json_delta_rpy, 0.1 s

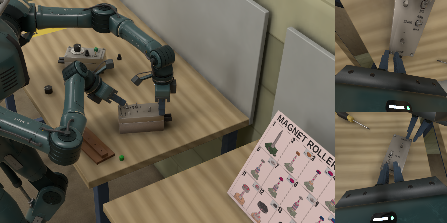R 433 80 115, 58 35 -73, 65 -74 17, 14. L 571 80 89, 0 0 -100, -11 99 0, 15. Base. Camera 687 -1362 1247, -5 78 -63, 100 8 2

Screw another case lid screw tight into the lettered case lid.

{"right": {"position": {"x": 0.2, "y": 0.4, "z": 1.6}, "rotation": {"roll": -2.9, "pitch": -0.1, "yaw": 2.7}, "grip": 0.16}, "left": {"rotation": {"roll": -0.1, "pitch": 0.0, "yaw": 10.8}}}
